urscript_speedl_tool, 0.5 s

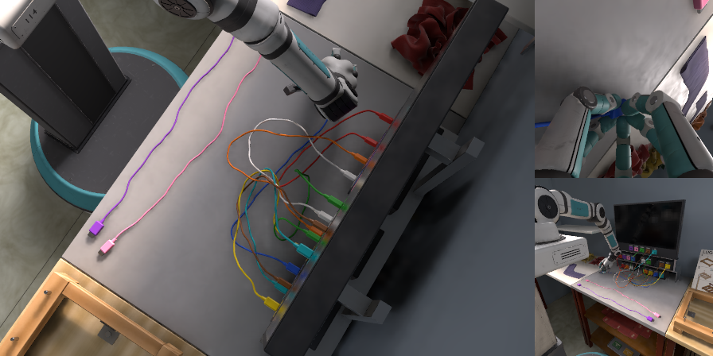R 161 1249 551, 8 79 61, 67 -49 55, 11, tips 0 -19 146, 10 -4 141, 6 8 141, -7 9 141, -20 0 145. Base. Camera 1274, 1 98 22, 100 -1 0

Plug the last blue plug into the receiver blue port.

speedl(in_tool([0.008, 0.006, -0.015, -0.03, -0.01, 0.04]), a=5)
rq_move(255)
set_thumb([0.000, 0.010, -0.007])
set_index([-0.007, 0.005, -0.004])
set_middle([-0.004, -0.007, -0.004])
set_ring([0.006, -0.007, -0.006])
set_little([0.012, -0.003, -0.009])
set_base([0.000, 0.000, 0.000])
